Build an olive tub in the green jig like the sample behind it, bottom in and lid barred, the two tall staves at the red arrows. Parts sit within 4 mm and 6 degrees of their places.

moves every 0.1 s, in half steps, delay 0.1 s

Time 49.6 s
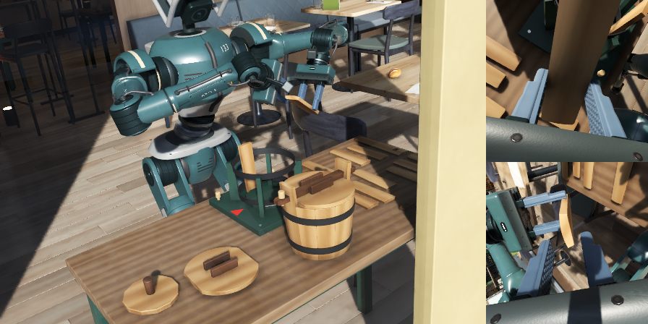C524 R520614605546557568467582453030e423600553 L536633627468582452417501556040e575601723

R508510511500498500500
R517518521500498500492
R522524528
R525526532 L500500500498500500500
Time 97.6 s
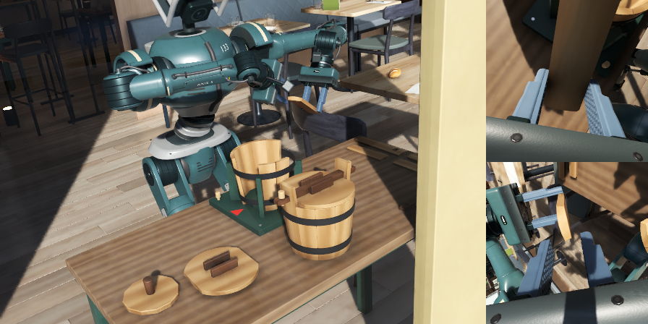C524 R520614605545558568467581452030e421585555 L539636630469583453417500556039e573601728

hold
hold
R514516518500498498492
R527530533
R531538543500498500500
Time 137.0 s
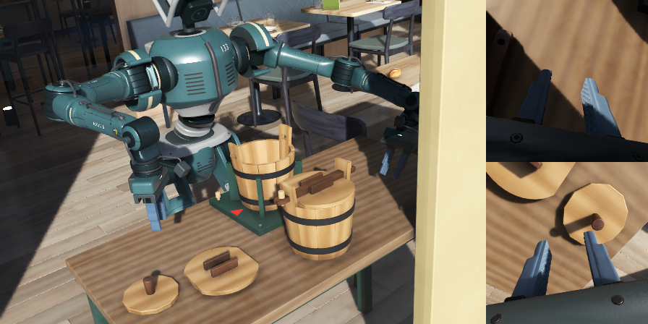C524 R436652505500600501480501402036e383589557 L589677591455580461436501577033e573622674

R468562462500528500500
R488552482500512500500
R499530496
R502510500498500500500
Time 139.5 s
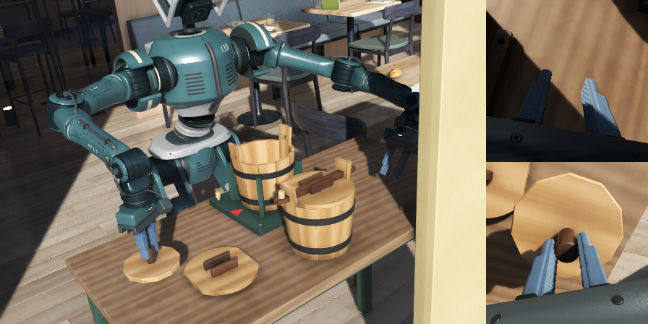C524 R432663502499600500457500410022e383593557 L589677591455580461436501577033e573622674

R563422585
R563422585
R565422587e515464501
R565422587e521456502
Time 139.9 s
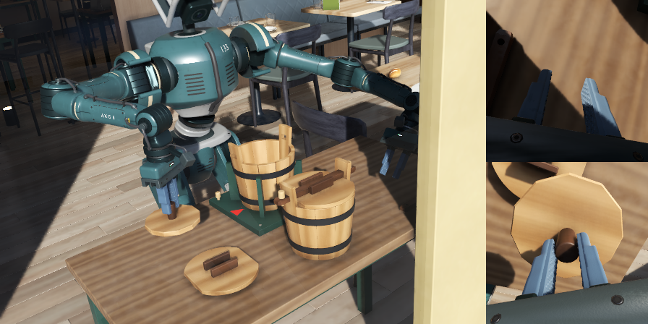C524 R445646520499600500457499410022e381587558 L589677591455580461436501577033e573622674

R565424587
R566430591
R568440594500498500500
R573454597e555460499
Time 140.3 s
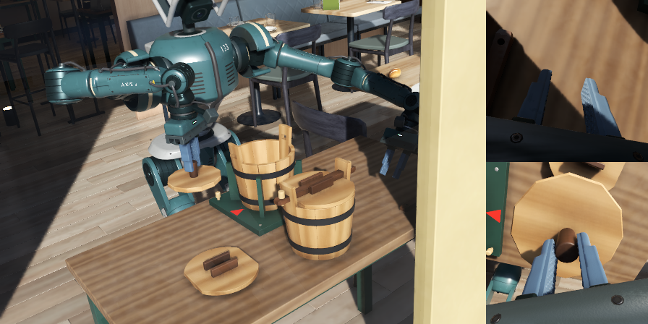C524 R459630539499600500457499410022e387578558 L589677591455580461436501577033e573622674

R576468601e566460501
R576484603e572466501
R577494605e578472504
R579500606e588474508
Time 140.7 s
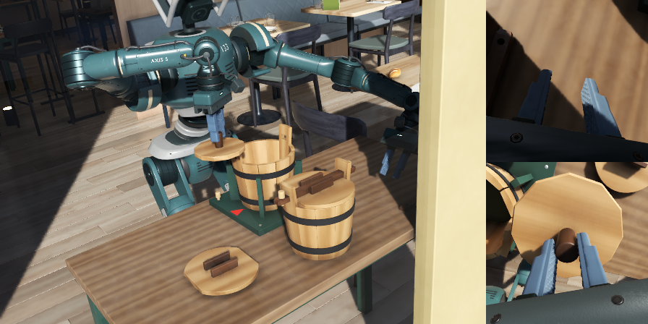C524 R475623560499600499458499409022e400570558 L589677591455580461436501577033e573622674

R579502604e593476514
R576508603e596480519
R571518596e592486522
R551544569e570504514
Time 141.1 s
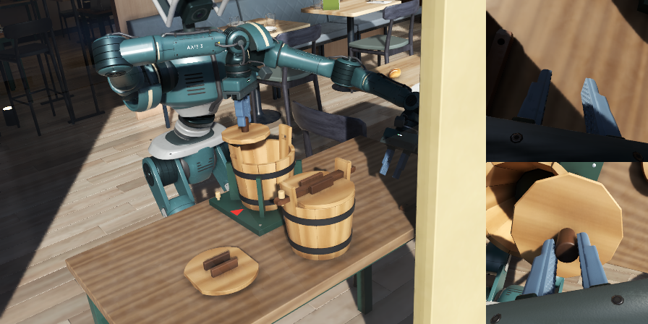C524 R492624582499600499458499409022e420565561 L589677591455580461436501577033e573622674

R530566539e547522502
R511572516502498500500e525528495
R503558504
R500532500
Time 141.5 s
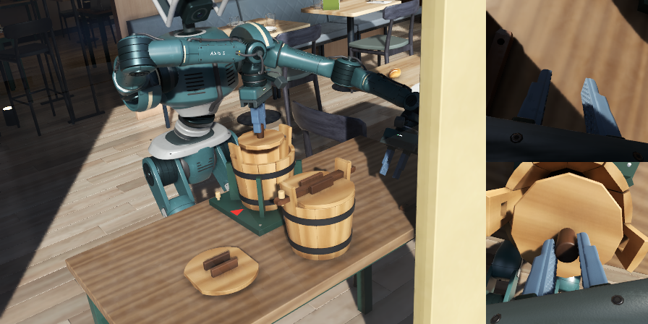C524 R499636593499600499458499409022e432568563 L589677591455580461436501577033e573622674

hold
R500500500
hold
R500504498
R500524498
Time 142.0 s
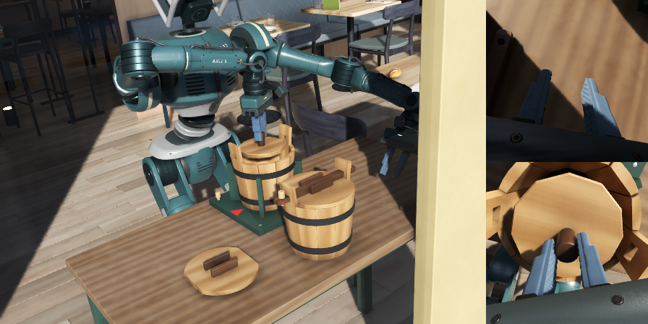C524 R499640593499600500459499409022e433570562 L589677591455580461436501577033e573622674

R500550500
R500576500
R500594500e519540492
R500600500e524544495
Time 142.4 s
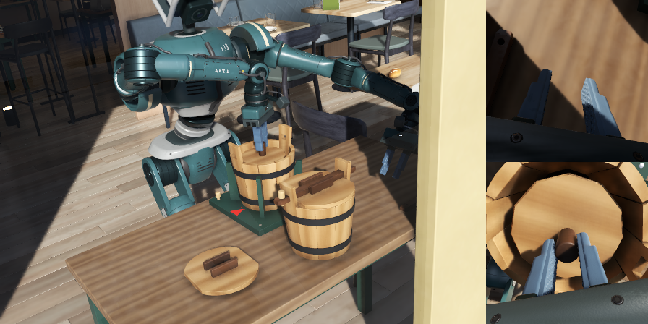C524 R499650592499600500459499409022e435575561 L589677591455580461436501577033e573622674

R500596500e522546496
R500580500
R500558500
R500538500
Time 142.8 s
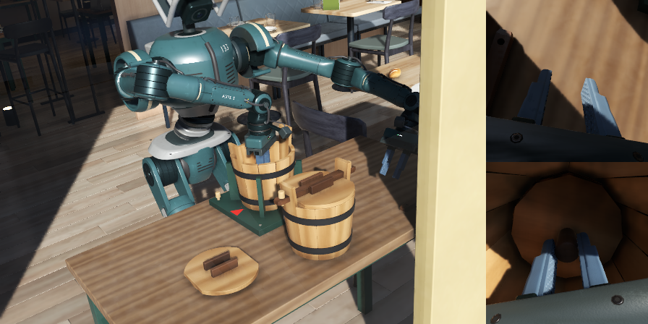C524 R499670593499600500459499409022e439584560 L589677591455580461436501577033e573622674

R500524500500500500510
R500510500
hold
hold
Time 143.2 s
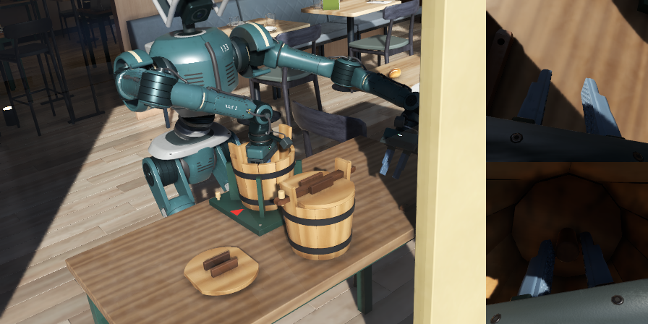C524 R499676593499600500459499409032e441588560 L589677591455580461436501577033e573622674

R500496500
R500476500
R500450500
R500418500e480450502
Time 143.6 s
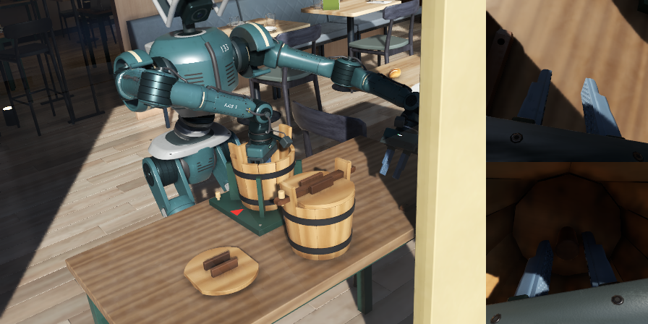C524 R499675593499600500459499409032e440587560 L589677591455580461436501577033e573622674

R498392500e475438505
R500376500e471436508
R498374498500498500525e469440510
R483384485500490500500e456450505
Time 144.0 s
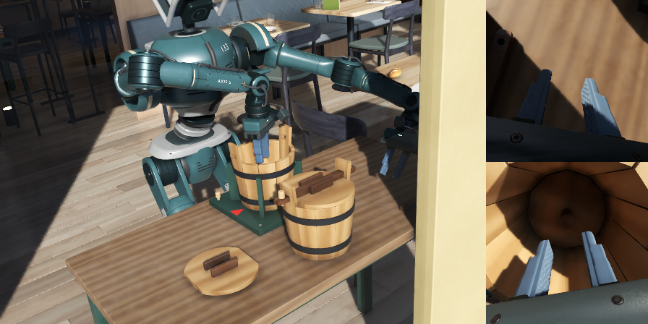C524 R499653593500600500459499409032e435575561 L589677591455580461436501577033e573622674

R464402466500476500500
R438442439500458502500
R416480417500442502500
R405500407500436500500e381532478
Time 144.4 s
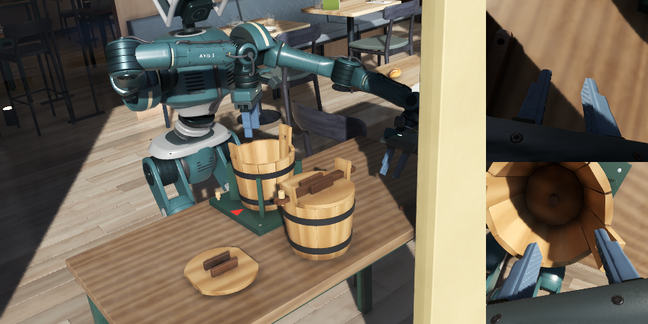C524 R492632586500600499475499403057e422569560 L589677591455580461436501577033e573622674

R405504407500434500500e383532489
R413506404498436500500e395536497
R422516398498442502500e415538501
R446532389500454502500e443540500
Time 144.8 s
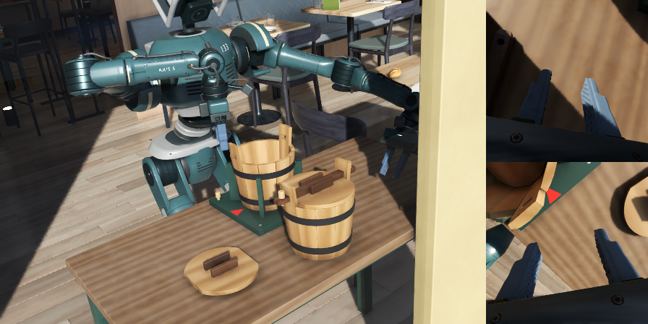C524 R472632566501600500522500402057e397576557 L589677591455580461436501577033e573622674

R472548383500468500500e479534496
R496560382498480500500
R511566383498486500500
R515570385498490500500
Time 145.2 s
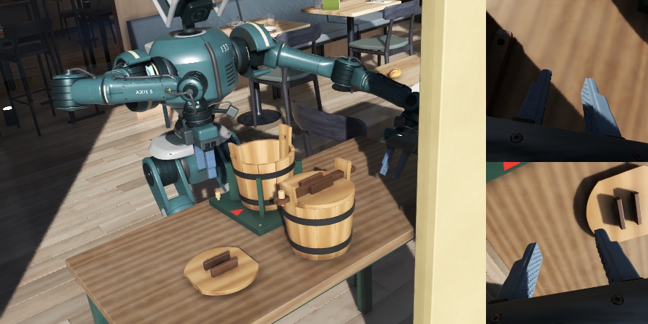C524 R464642542500600500546500411057e391584556 L589677591455580461436501577033e573622674

R515572387498492500500
R516578399498492500500
R514582418498494500500e557538490
R510576449498496498500e542534493
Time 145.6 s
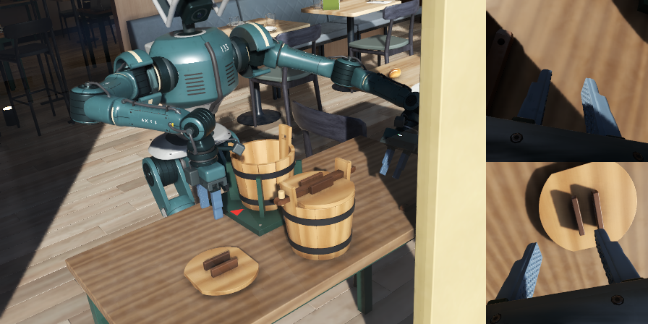C524 R467657518499600501552501415057e401592553 L589677591455580461436501577033e573622674

R508562478e522526498
R505536495
hold
R502502500
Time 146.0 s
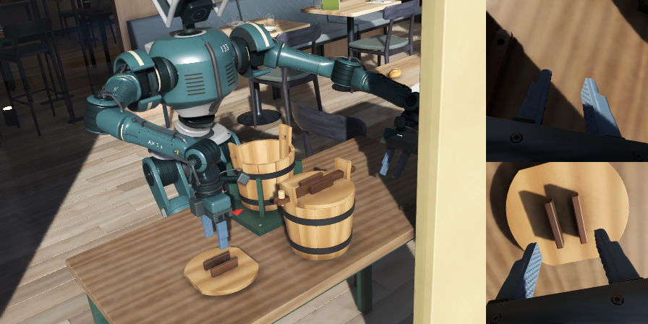C524 R468669512500600500554500416057e407597552 L589677591455580461436501577033e573622674

hold
R502504500
R500524502
R500546502
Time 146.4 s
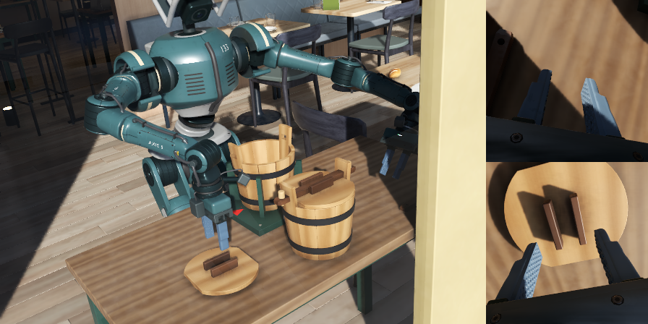C524 R468670512500600500554500416057e407598552 L589677591455580461436501577033e573622674

R502560500
R502562500
R500556502
R500544500498500500460
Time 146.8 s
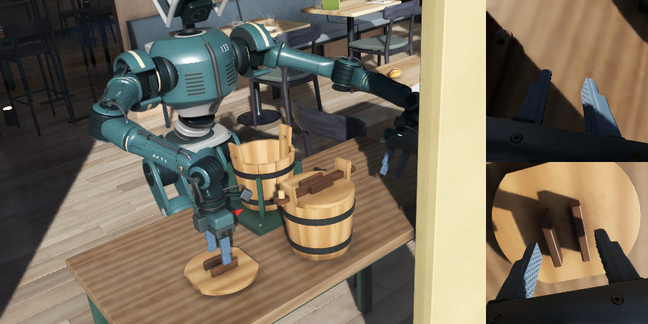C524 R468681512500600500554500416057e409603552 L589677591455580461436501577033e573622674

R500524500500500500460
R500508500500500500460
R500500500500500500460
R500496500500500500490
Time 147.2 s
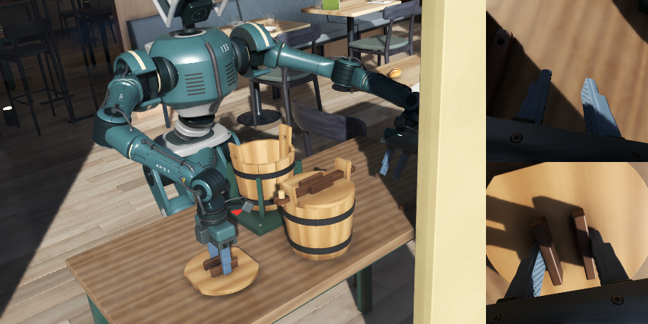C524 R468687512500600500554500416046e410607552 L589677591455580461436501577033e573622674

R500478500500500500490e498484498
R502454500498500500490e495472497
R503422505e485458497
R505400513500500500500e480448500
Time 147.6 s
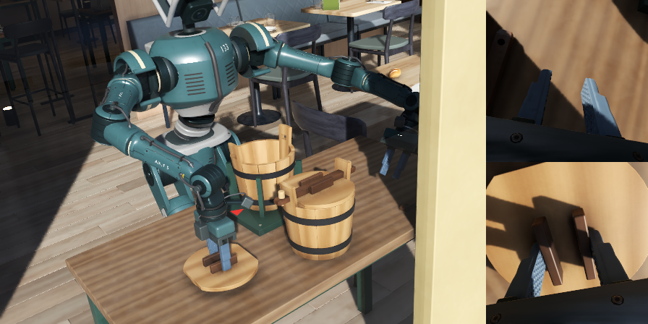C524 R468683512499600500554500416045e410604552 L589677591455580461436501577033e573622674

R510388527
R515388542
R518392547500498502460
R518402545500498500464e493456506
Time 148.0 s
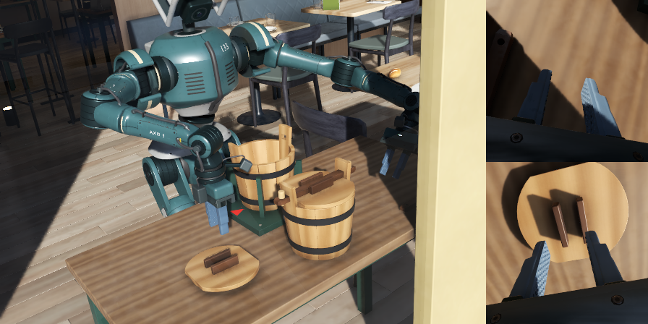C524 R470661517500600499554500416036e405593552 L589677591455580461436501577033e573622674

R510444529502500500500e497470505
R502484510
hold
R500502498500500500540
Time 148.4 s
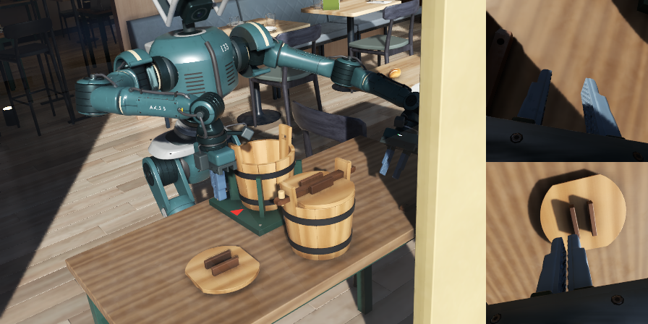C524 R473647523500600500554500416000e404587553 L589677591455580461436501577033e573622674

R496520491500500500540
R492544479500500500540
R487572466500502500540
R483588457500502500539
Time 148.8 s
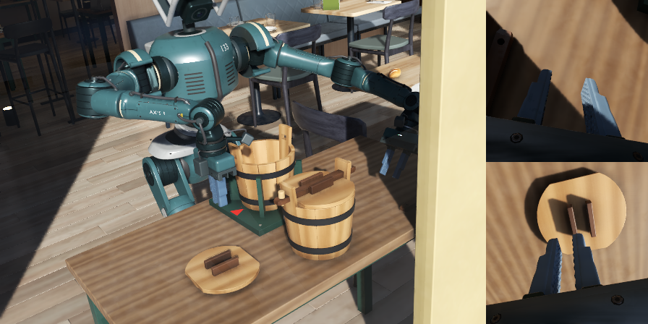C524 R472652521500600500554500416018e404589553 L589677591455580461436501577033e573622674

R484582460
R488562470e514524497
R494534483
hold
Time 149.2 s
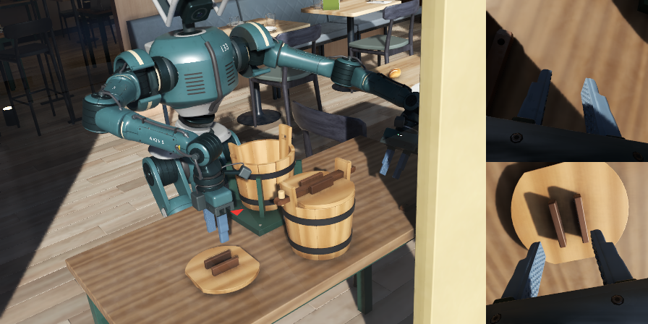C524 R468668514499600500553501415054e406597552 L589677591455580461436501577033e573622674

R500502500
hold
R500502500
R500522500
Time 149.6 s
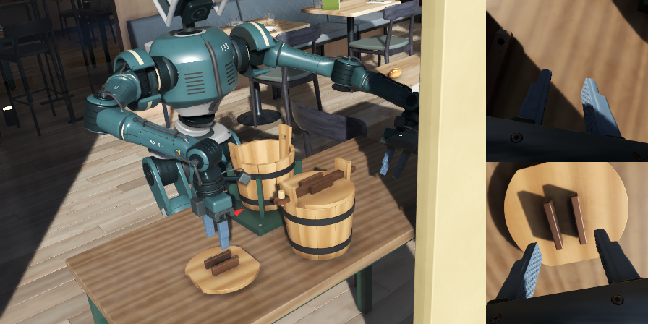C524 R468670513500600500553500415057e407597552 L589677591455580461436501577033e573622674

R500544502
R500558502
R502560500500502500500
R502556500
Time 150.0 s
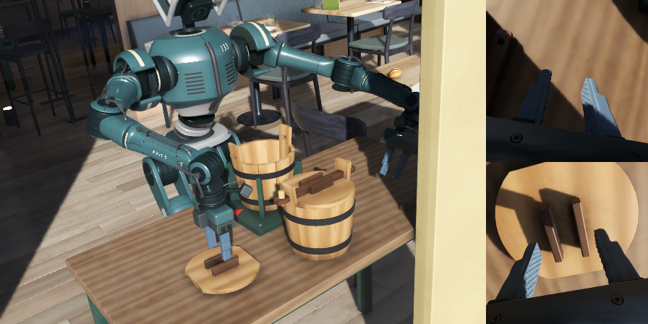C524 R468679513499600500553500415057e408601552 L589677591455580461436501577033e573622674

R502546500500500500460
R500528500500500500460
R500510500500500500460
R500500500500500500490
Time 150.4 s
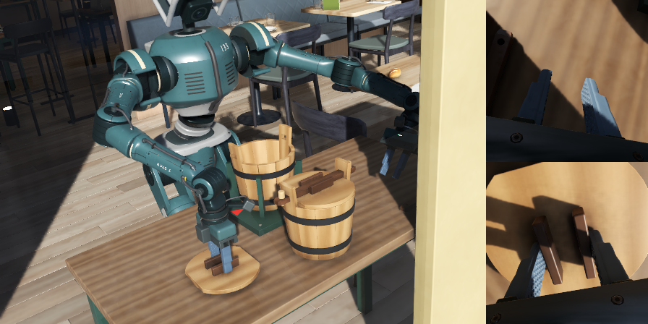C524 R468687513499600500553500415046e410606552 L589677591455580461436501577033e573622674

R500498500500500500490
R500482500500500500490
R500458502
R503426505e487456497
R504402511
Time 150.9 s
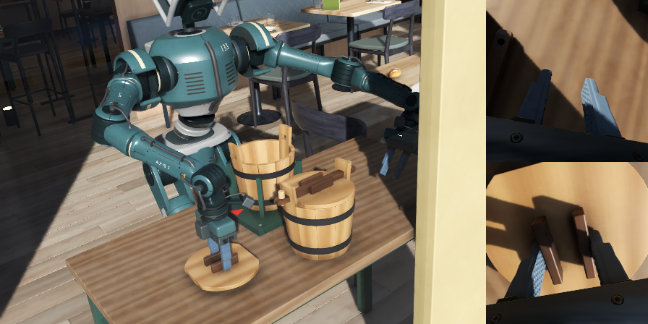C524 R468684513499600500553501415045e409604552 L589677591455580461436501577033e573622674

R509388523
R514386536500498500500
R518386545e489448504
R520388549e493444507
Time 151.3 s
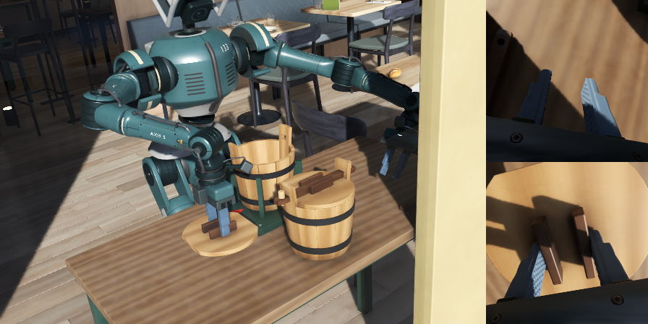C524 R470661518499600500553500415045e405593552 L589677591455580461436501577033e573622674

R521390553
R523396561
R528408574500498500500
R534424587e514460509
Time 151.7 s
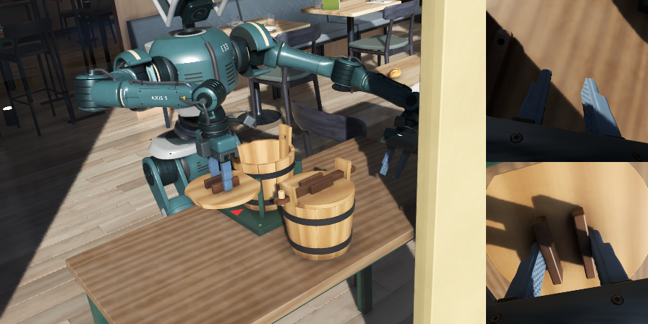C524 R475638529500600500553500415045e404583554 L589677591455580461436501577033e573622674

R539446598500498500500e522462510
R543466608500496500500e528470508
R543488612e536480507
R544500613502498500500e544484507
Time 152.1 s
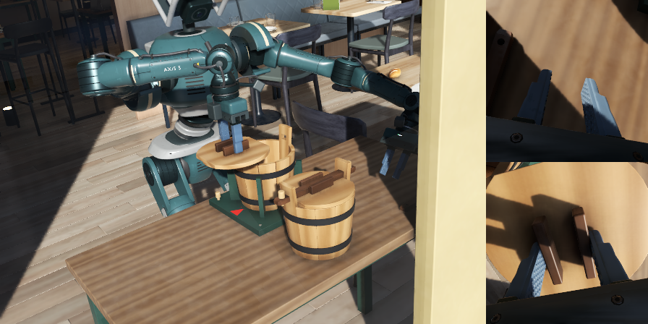C524 R483626549500600499555499416045e408575556 L589677591455580461436501577033e573622674

R544508613502498500500e551484510
R544510613e560484512
R541510610500496500500e564486515
R539508600e563488518
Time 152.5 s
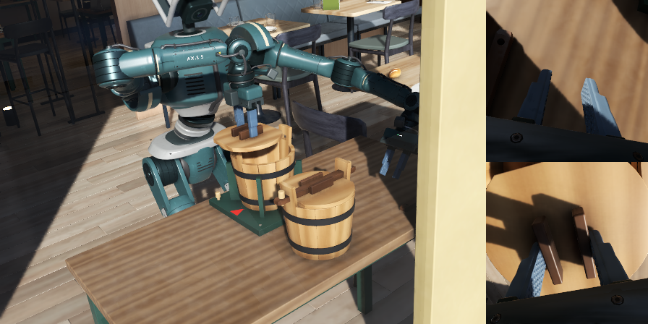C524 R492627574500600499556500417045e419571558 L589677591455580461436501577033e573622674

R531506579e553490518
R522504557e537492513
R510502531e520496508
hold
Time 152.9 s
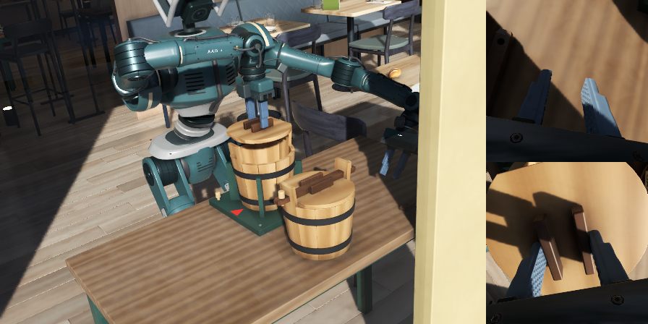C524 R499629591500600499557499418046e430569562 L589677591455580461436501577033e573622674

hold
hold
R500516500500498500500
R500536500
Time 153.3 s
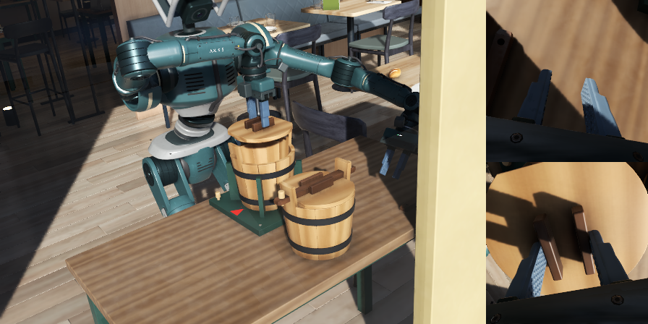C524 R499629592500600499557500418045e431569562 L589677591455580461436501577033e573622674

R498550500
R498550498
R500546500
R500538500e505512497
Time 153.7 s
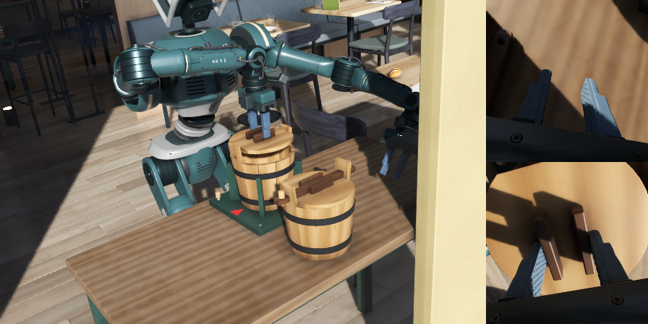C524 R499637592500600499558500418045e432574560 L589677591455580461436501577033e573622674

R500526500
R500516500500500500510
hold
hold
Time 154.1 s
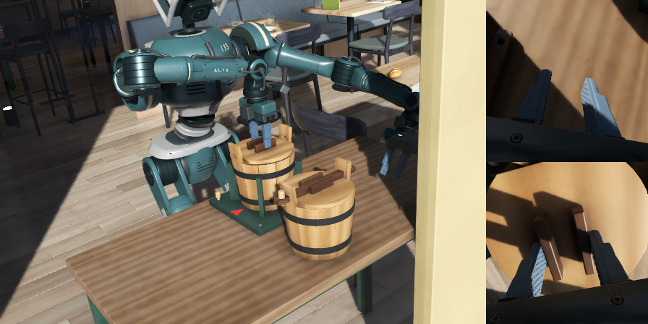C524 R499645592500600499558500418047e433576560 L589677591455580461436501577033e573622674

hold
R500496500
R500478500
R500454500500502500500
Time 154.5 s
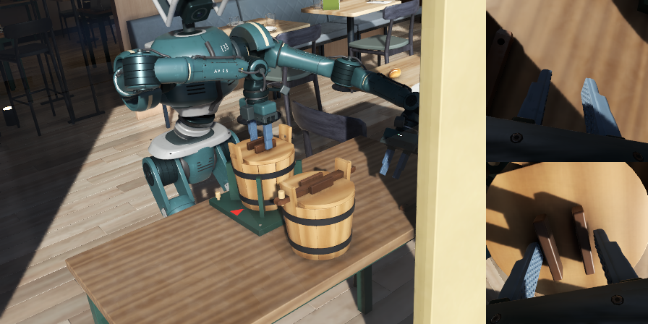C524 R499645592500600499558500418055e433576560 L589677591455580461436501577033e573622674

R508434498499512494500
R518428498495528487500
R532454497493548477500e488462513
R544486495495566466500e494470511
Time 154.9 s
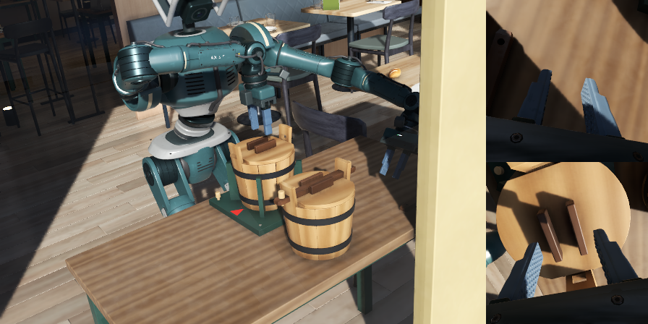C524 R501633592504600498549496413055e431571561 L589677591455580461436501577033e573622674

R548502494498574460500
R548502494502574459500
R546500495506570458500
R544500495510562459500
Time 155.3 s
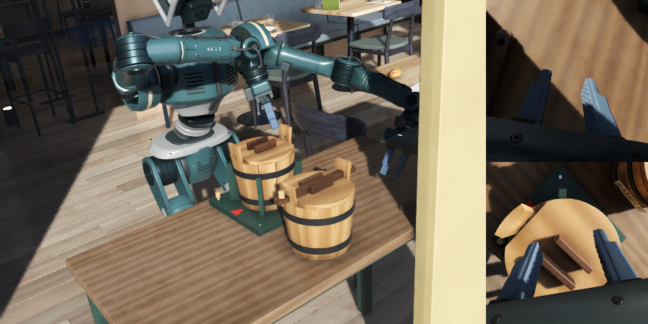C524 R511631591527595487498487401055e431566563 L589677591455580461436501577033e573622674

R534500497511548465500
R524500497509534476500
R512500500505518487500e503496504
hold
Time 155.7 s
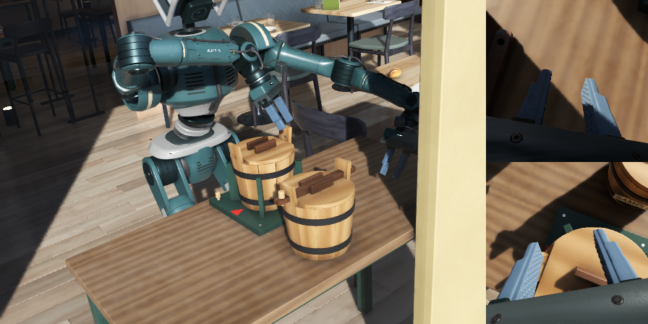C524 R518631590544587480461499408055e431566563 L589677591455580461436501577033e573622674

hold
L500500500
hold
B501503500
B502507499
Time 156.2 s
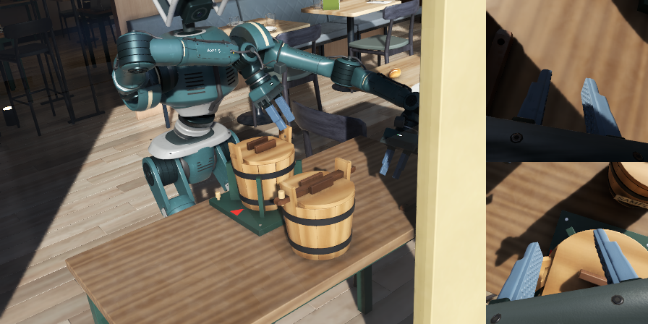C524 R519631590545587480458500409055e431565564 L589677591455580461436501577033e573622674

B503513498
B505518497
B506523496
B507526495
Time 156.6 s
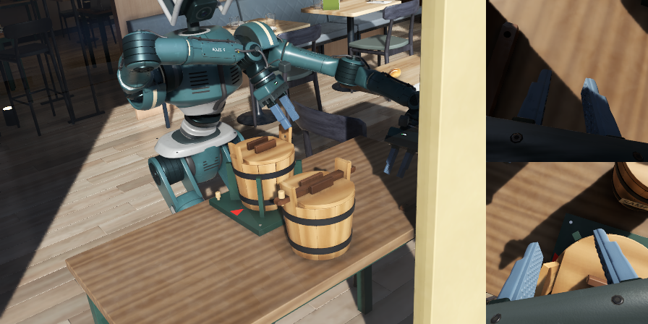C524 R523631592545587479458500409055e435565566 L593677592455580461436501577033e578622675

B508530495
B509533495
B510535494
B510536494
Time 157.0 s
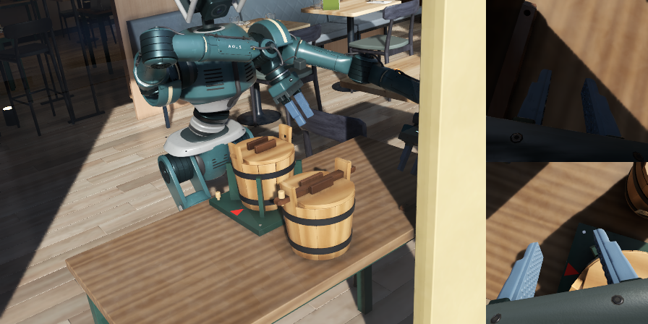C524 R534631595545587479457500410055e446565570 L604677594454580462437501578033e590622678

B510537494
B510537494
B510536494
B509535494
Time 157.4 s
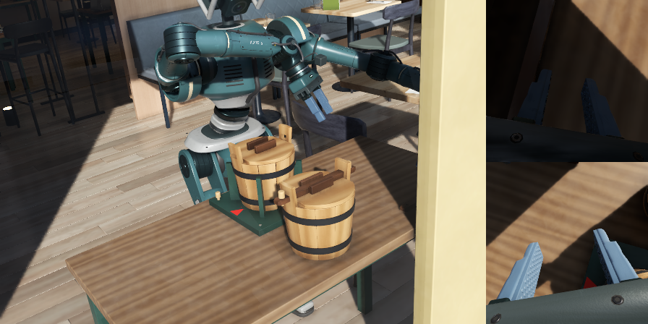C524 R548631599545587478455500411055e460565576 L618677597453580463439501579033e605622681

B509532494
B508529495
R500500498 B507525496
B506521497
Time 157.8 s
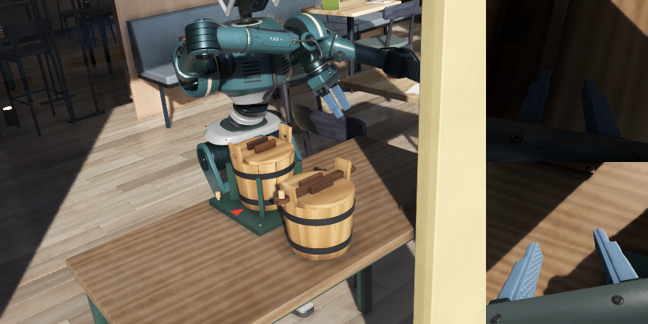C524 R560631602544587477453500411055e472565581 L630677599453580464440501580033e619622683

B505517497
B503512498
B501507499
hold
